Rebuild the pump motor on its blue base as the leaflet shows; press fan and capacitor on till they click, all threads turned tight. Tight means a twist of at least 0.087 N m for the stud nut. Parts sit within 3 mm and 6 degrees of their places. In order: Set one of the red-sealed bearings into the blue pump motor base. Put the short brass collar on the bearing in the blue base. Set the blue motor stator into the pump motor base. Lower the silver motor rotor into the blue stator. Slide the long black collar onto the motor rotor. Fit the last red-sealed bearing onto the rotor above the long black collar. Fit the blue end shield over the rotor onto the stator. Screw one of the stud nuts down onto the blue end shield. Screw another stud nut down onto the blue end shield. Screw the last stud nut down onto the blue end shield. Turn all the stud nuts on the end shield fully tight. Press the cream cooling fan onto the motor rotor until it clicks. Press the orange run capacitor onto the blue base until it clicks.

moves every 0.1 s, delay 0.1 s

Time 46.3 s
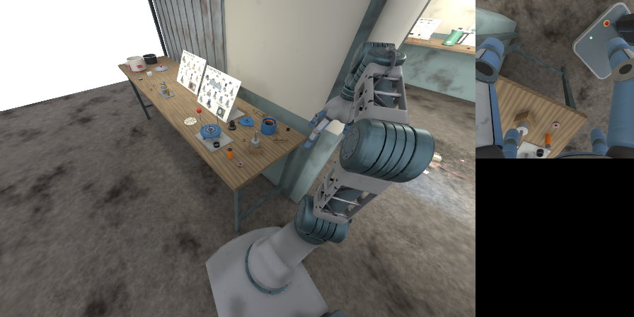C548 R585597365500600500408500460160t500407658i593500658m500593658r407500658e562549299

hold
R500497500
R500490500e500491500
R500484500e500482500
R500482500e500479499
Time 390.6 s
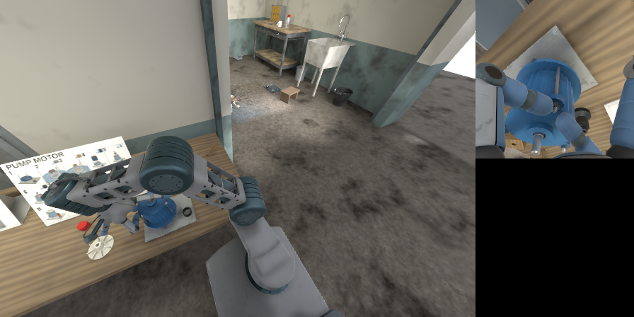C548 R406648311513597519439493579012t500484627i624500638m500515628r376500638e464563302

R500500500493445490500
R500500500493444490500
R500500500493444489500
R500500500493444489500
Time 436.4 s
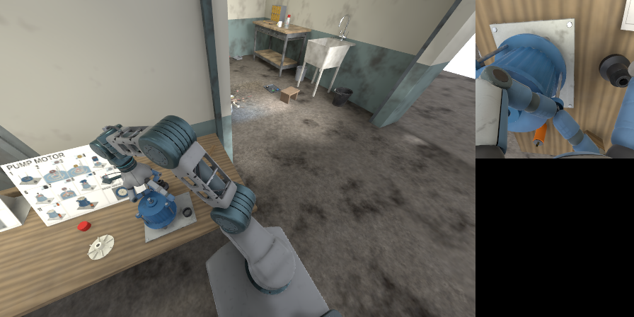C548 R408650336517598491544500590002t500489627i629500633m500511628r374500636e461561318

R500500500500522500500
R501500500500522500500
R501500499500522500500
R500500499500522500500
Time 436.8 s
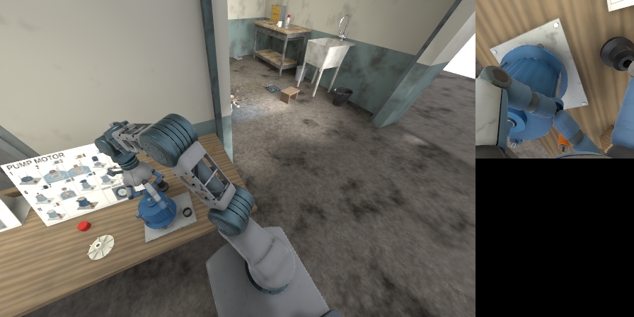C548 R408650336513598487570500571003t500489628i629500633m500511628r374500636e461561318

R500500500500522500500
R500500500500521500500
R500500500500520500500
R500500500500513500500
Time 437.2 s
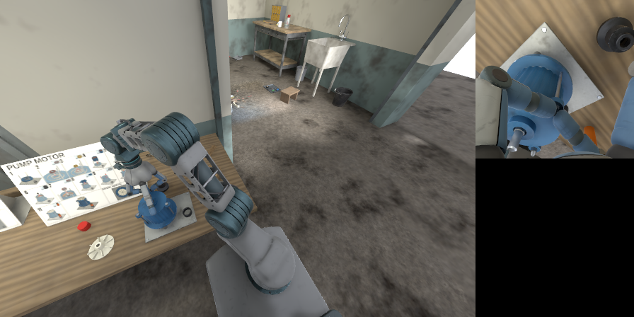C548 R408650336509598483589500545003t500489628i629500633m500511628r374500636e462559318

hold
hold
Rm500497498r498500498
Rt500501499m500499499r499500499
Rt500499500m500501500r500500501
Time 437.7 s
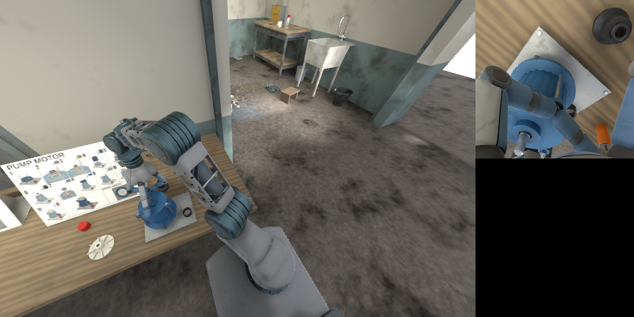C548 R408650336507598482594500535002t500489627i629500633m500511627r373500635e463559318

Rt500496500m500504500r501500501
Rt500495500m500504500
Rt500497500
Ri498500502m500502500r501500501
Ri497500503r502500502
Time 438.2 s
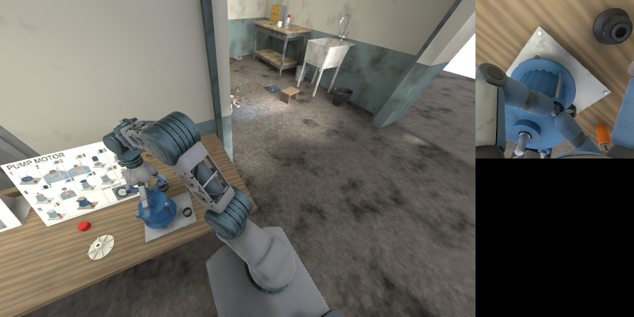C548 R408650336507598482594500535011t500485627i628500634m500515627r374500636e463559318

Ri496500504
hold
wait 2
R500500500500498500500
R500500500499484502500
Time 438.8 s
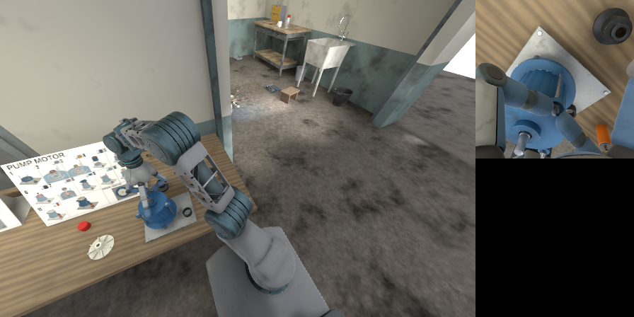C548 R408650336507598482594500535011t500485627i625500637m500515627r375500638e463559318

R500499500499469504500
R500499501499461503500
R500500500500460501500
R500501500502459498500
